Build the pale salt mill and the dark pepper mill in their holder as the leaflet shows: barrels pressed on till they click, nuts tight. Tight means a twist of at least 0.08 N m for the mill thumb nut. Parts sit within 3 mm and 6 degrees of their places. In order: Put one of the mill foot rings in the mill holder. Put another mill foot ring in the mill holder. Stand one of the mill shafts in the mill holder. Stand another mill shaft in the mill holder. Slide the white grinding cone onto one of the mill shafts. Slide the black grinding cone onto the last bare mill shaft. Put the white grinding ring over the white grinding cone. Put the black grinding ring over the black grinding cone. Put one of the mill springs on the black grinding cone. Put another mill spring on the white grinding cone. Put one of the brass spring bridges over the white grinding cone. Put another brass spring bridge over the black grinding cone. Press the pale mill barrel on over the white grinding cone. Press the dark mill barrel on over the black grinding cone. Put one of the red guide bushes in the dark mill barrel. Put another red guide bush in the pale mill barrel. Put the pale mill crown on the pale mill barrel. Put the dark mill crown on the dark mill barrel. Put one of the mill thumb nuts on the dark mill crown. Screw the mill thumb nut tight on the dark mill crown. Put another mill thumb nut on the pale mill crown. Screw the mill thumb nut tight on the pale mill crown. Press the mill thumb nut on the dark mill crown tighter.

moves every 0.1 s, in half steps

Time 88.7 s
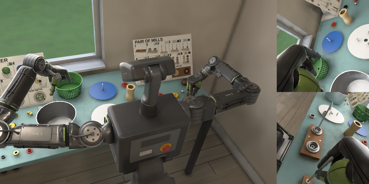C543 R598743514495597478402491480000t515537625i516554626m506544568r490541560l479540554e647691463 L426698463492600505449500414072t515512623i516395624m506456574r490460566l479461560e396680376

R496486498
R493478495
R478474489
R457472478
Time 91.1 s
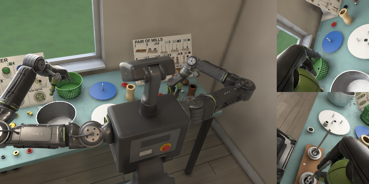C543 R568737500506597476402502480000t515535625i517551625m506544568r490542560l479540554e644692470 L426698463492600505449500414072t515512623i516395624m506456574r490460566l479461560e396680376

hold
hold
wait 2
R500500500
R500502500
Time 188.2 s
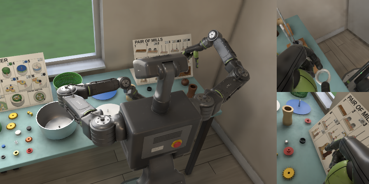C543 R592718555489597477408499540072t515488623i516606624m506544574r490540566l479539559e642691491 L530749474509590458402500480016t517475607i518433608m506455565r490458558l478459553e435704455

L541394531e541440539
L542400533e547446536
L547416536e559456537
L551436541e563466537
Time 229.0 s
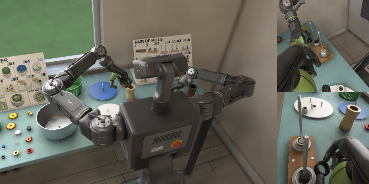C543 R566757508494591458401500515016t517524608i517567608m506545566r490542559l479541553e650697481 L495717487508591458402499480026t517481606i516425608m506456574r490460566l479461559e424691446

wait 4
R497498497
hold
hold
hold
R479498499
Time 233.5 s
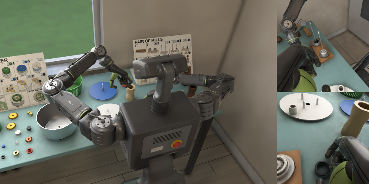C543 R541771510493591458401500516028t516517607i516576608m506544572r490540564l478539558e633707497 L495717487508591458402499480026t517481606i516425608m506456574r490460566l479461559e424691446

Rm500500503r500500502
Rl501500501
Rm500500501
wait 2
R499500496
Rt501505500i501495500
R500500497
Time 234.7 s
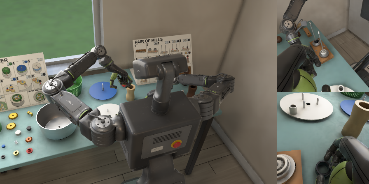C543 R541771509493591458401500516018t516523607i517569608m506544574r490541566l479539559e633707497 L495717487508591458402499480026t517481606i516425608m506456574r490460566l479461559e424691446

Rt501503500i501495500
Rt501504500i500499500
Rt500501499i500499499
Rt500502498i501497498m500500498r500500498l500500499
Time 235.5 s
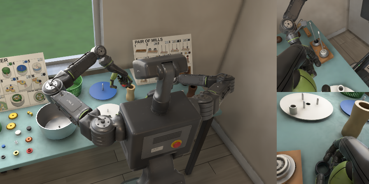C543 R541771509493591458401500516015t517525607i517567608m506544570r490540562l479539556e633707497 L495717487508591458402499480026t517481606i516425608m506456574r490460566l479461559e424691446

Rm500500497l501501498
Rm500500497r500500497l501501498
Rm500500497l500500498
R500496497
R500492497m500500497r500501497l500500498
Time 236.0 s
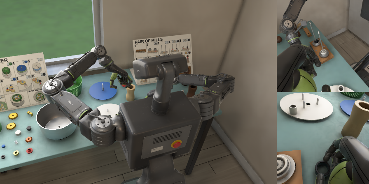C543 R541771509493591458401500516015t517525607i518567608m506544566r490540559l479540554e633707497 L495717487508591458402499480026t517481606i516425608m506456574r490460566l479461559e424691446

R502476496
R506456495
R515436493t500505497m500501498r499501499l500501499
R522418490
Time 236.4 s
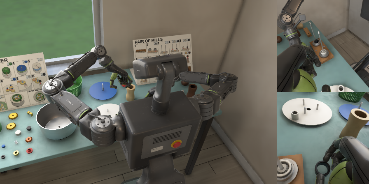C543 R543763509493591458401500516015t517525607i518567608m506544564r490541557l479540552e636703495 L495717487508591458402499480026t517481606i516425608m506456574r490460566l479461559e424691446

R528404487e529462479
R534396485r500501499l500501499e531458475
R540394483e536460468
R546398481
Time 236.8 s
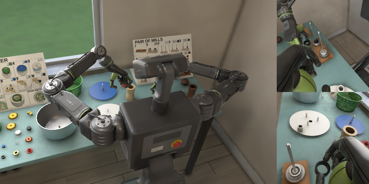C543 R550741506493591459401500516016t517525607i518567608m506545563r490542556l478542551e644695489 L495717487508591458402499480026t517481606i516425608m506456574r490460566l479461559e424691446

R554410477
R561426474
R564450474
R558472476
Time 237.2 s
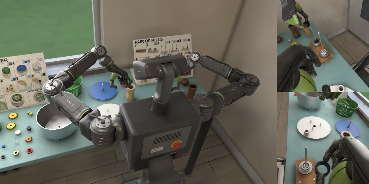C543 R564726501493591459401500516016t517525607i518567608m506545563r490543556l478542551e653691478 L495717487508591458402499480026t517481606i516425608m506456574r490460566l479461559e424691446

R542488482
R524498488
R511502494
R503502497
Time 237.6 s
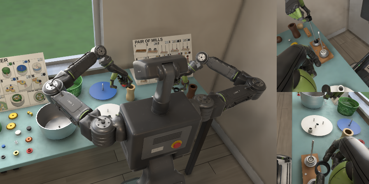C543 R570725499493591458401500516016t517525607i518567608m506545563r490543556l478542551e656691472 L495717487508591458402499480026t517481606i516425608m506456574r490460566l479461559e424692446

hold
hold
hold
R497512497
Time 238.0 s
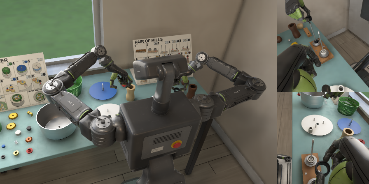C543 R570725499493591458401500516016t517525607i518567608m506545563r490543556l478542551e656691472 L495717487508591458402499480026t517481606i516425608m506456574r490460566l479461559e424692446

R497528497
R497550497
R497570497
R497582497
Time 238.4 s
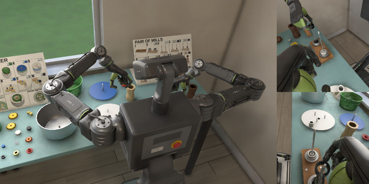C543 R570738499493590458401500516016t517525607i518567608m506545563r490543556l478542551e656692472 L495717487508591458402499480026t517481606i516425608m506456574r490460566l479461559e424691446

R497584497
R497584497
R497578497
R497558497
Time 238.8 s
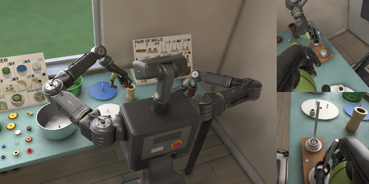C543 R570755499493590458401500516016t517525607i518567608m506545563r490543556l478542551e655695474 L495717487508591458402499480026t517481606i516425608m506456574r490460566l479461559e424691446

R499536498
R499516498
hold
hold
hold
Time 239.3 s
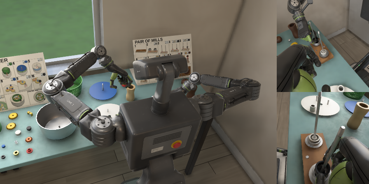C543 R570760499493591458401500516016t517525607i518567608m506545563r490543556l478542551e654696475 L495717487508591458402499480026t517481606i516425608m506456574r490460566l479461559e424691446

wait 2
R499500498
R499504498
R499508496
R500508497
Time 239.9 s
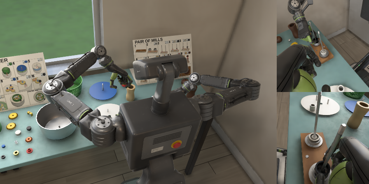C543 R570761499493591458401500516016t517525607i518567608m506545563r490543556l478542551e654696475 L495717487508591458402499480026t517481606i516425608m506456574r490460566l479461559e424691446

R499508498
R499510498
R500510497
R499508498
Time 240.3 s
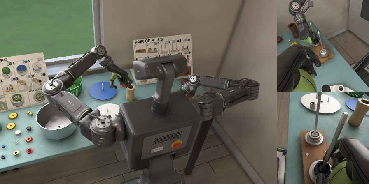C543 R570764499493591458401500516016t517525607i518567608m506545563r490543556l478542551e654697476 L495717487508591458402499480026t517481606i516425608m506456574r490460566l479461559e424691446

R497504497
hold
R499498498
hold
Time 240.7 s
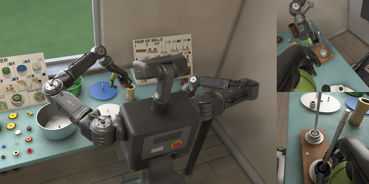C543 R570764499493591458401500516016t517525607i518567608m506545563r490543556l478542551e654697476 L495717487508591458402499480026t517481606i516425608m506456574r490460566l479461559e424691446

hold
hold
hold
Rt498505498r500501500
hold
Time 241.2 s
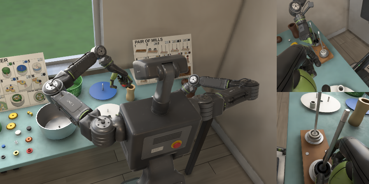C543 R570764499493591458401500516016t517525607i518567608m506545563r490543556l478542551e654697476 L495717487508591458402499480026t517481606i516425608m506456574r490460566l479461559e424691446

R499498496t499503499i501495498
Rt500501500i500499500r500499500
Rt501498500i500501500r500499500
Rt500496501i499504500
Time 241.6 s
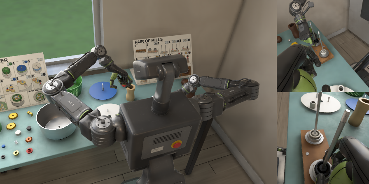C543 R570764499493591458401500516016t517525607i518567609m506545563r490542556l478542551e654697476 L495717487508591458402499480026t517481606i516425608m506456574r490460566l479461559e424691446

Rt500493500i499508500m500500501r500500501l500500501
Rt499495499i499507499m500499505r500499504l500498504
Rt499498499i499504499m500498507l500499503
Rm500498508r500498507l500499504
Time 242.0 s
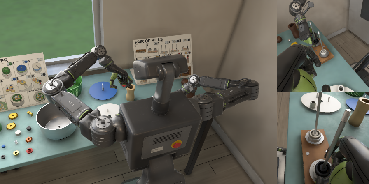C543 R570764499493591458401500516025t516519607i517575608m506544567r490541559l478541554e654697476 L495717487508591458402499480026t517481606i516425608m506456574r490460566l479461559e424691446

Rt500501500i500499500m500500506
Rm500501504r500500504l501498504
Rm500501503r500500502
Rr500500502l501499503
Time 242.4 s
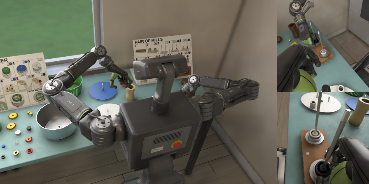C543 R570764499493591458401500516024t516520606i517574608m506544574r490540565l479539558e654697476 L495717487508591458402499480026t517481606i516425608m506456574r490460566l479461559e424691446

hold
R500496500 L494500499t500495500i500505500
R500492503l500500501 L484504505500496500500
R499484508 L469510512500490500500i500505500
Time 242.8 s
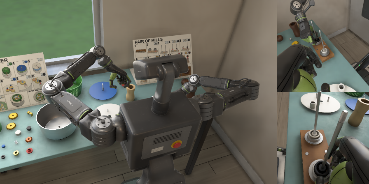C543 R570763500493591458401500516024t516520606i517574608m506544574r490540566l479539559e654697476 L493718488509591459403499478019t517477606i517429608m506456574r490460566l479461559e424692446

R499474518 L446518523500482500500i500504500
R500462528 L426524532500476500500
R500448544 L408530539500472500500t500498500i500502500
R500436557 L396534540502470499500t500501500
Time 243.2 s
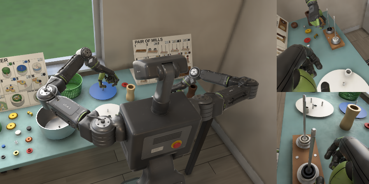C543 R570754508493591458401500516024t516520606i517574608m506544574r490540566l478539560e653696478 L476724496517590461408500460016t517475606i517432608m506456574r490460566l479461559e419695440

R498428568 L391536537501468502500t500498499i500504498m500500499r500500499l500500499e478510466
R495422576 L387536529501466502500t500501500i500501500m500500501r499500500l500500501e478502466
R494420582 L384534522501466502500t500498499i500502499m500500499r500500499l500500499
R494418582 L382532513500466500500t501499501i500498501m500500501r500500501l500500501
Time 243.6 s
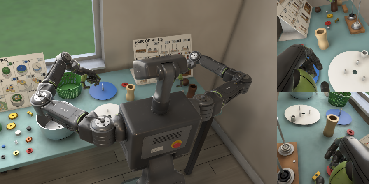C543 R569738525493591458401500516024t516520606i517574608m506544574r490540566l478539560e646695486 L452732503526590467422500438014t517475606i517434607m506456574r490460566l479461559e415697432

R493420580 L383530507500468500500
R495422576 L382530503501468502500
R496432568 L382530498501468502500
R497444554e450474540 L381530493501466502500e490500485
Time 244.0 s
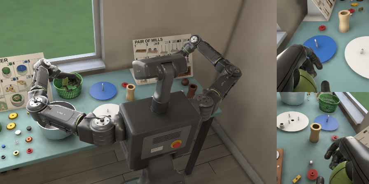C543 R567722541493590458401499516024t516520606i517574608m506544574r490540566l478539560e635692497 L426739503534590474439500420014t518474607i517432608m506456574r490460566l479461560e412700427

R498460535 L383530489501466502500
R499474521 L385530485501466502500
R499488508 L392538474500468500500
L400544462500468500500
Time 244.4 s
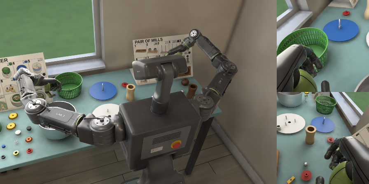C543 R567718546493591458401500516024t516520606i517574608m506544574r490540566l478539560e630689501 L402747500540590484461501408014t518474607i517432608m506456574r490460566l479461560e411701424

L410550449500468503500
L424550441500470503500
L445546442500476500500
R502498499 L465540454500482500500
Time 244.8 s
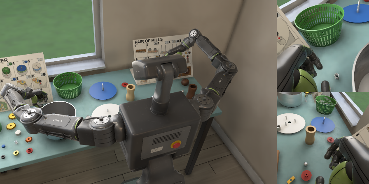C543 R567718545493591458401500516024t516520606i517574608m506544574r490540566l478539560e630689501 L387758488543590492481500402014t518474607i517432608m506456574r490460566l479461560e409706415

L482526471501488502500
L493514485501494502500e496498485
L499506493500498500500
hold
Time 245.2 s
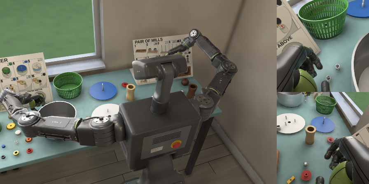C543 R567718546493591458401500516024t516520606i517574608m506544574r490540566l478539560e630689501 L385761485543590494486501401014t518474607i517432608m506456574r490460566l479461560e408706410

hold
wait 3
R504498499
L504496499
hold
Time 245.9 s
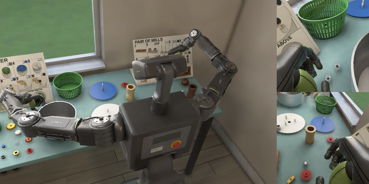C543 R567718546493591458401500516024t516520606i517574608m506544574r490540566l478539560e630689501 L385761485543590494485501401014t518474607i517432608m506456574r490460566l479461560e408706410

hold
L508522501
L517544505500498500500t500498500i500501500
L514544504t500497499i500503499m500500499r500500499l500500499
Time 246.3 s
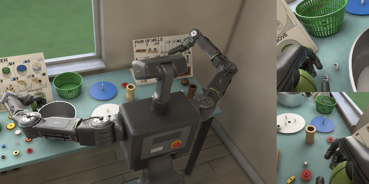C543 R567718546493591458401500516024t516520606i517574608m506544574r490540566l478539560e630689501 L387766486543590494486500401014t518474607i517432608m506456574r490460566l479461560e408709410

L508532501i500503500m499500500l501500500
L504516499i500502499m500500499
Lt500499500i500501500m500500501
L500498497i500502499m501500500
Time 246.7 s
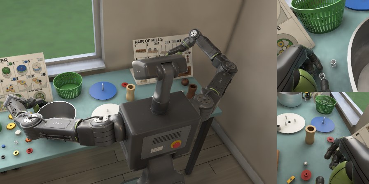C543 R567718546493591458401500516024t516520606i517574608m506544574r490540566l478539560e630689501 L388771486543590495486501401010t518471606i518435607m506457574r490460566l479461559e409711411

Lt500497500i500504500m500500501
Lt500496500
Li500504501
Lt500497500i501504500
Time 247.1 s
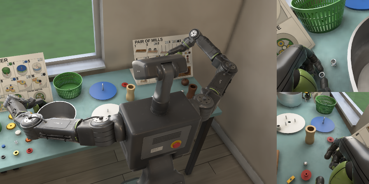C543 R567718546493591458401500516024t516520606i517574608m506544574r490540566l478539560e630689501 L388771486543590495486501401004t518467606i518439608m506457574r490460566l479461559e409711411

Li501505500
Lt500498500i501505500
Lt500501499i500501499
Lt500498498i500502498m500500498r500500499l500500499
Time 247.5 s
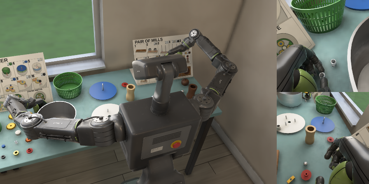C543 R567718546493591458401500516024t516520606i517574608m506544574r490540566l478539560e630689501 L388771486543590495486501401003t517467606i519442608m506457575r490460566l479461559e409711411

Lt501496497i501504497m500500497r500500497l500500497
Lt501495498
Lt501495498i501506498m500500497r500500497
Lm500500497r500500497l501500498
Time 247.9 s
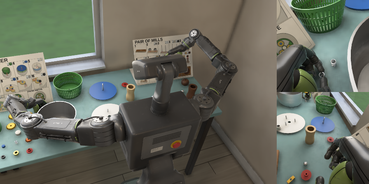C543 R567718546493591458401500516024t516520606i517574608m506544574r490540566l478539560e630689501 L388771486543590495486501401001t518466605i519443608m506456571r490460563l479461557e409711411

Lt500494498m500500497l501499498
Lm500500497r500500497l501499498
Lm500500497r500500497l500500498
L502496499
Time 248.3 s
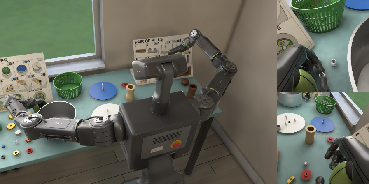C543 R567718546493591458401500516024t516520606i517574608m506544574r490540566l478539560e630689501 L388771486543590495486501401001t517466606i519443608m506456567r490460559l479460554e409711411

L503490500t501494498m500500497r500499497l500500498
L504482502
L512466511500504500500
L520450522500506500500m500499498r499499499l500499499
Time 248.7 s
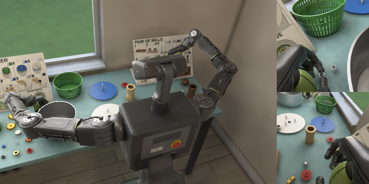C543 R567718546493591458401500516024t516520606i517574608m506544574r490540566l478539560e630689501 L389766488543590494485500401001t517465606i519443608m506456565r491459557l479460552e409709411

L536432535500508500500
L549420545500512500500
L564418551500514500500m500499499r500498499l500499499
L576422552500514500500e502468532
